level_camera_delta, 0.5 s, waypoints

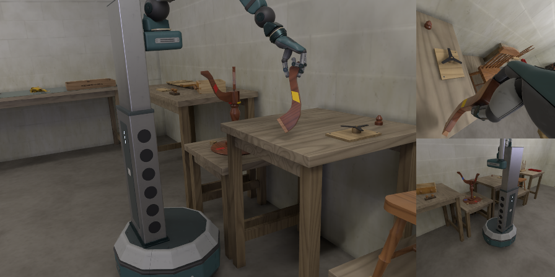R 312 105 1236, -4 100 -8, 87 0 -50, 17, tips 15 21 124, 16 62 125, 7 44 67. Base. Camera 1154, -2 26 97, 100 6 0

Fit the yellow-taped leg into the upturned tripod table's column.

R496493578514500508484t502522495i503480493m500500498
